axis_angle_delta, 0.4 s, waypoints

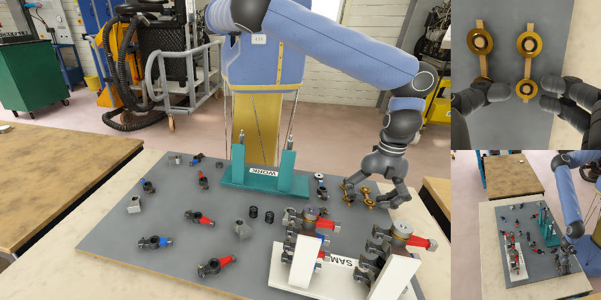R 816 220 25, 0 0 -100, 29 96 0, 37, tips 0 -30 159, 15 29 160, -15 29 160. Base. Camera 1341 -215 525, -86 0 -51, 1 100 -1

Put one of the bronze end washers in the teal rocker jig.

position: 0.0 0.0 -0.1; rotation: 0.30 -0.94 0.18 0.2; gripper: 3.3; thumb: 0.0 0.3 0.0; index: 0.0 -0.3 0.0; middle: 0.0 -0.3 0.0
base: 0.0 0.0 0.0
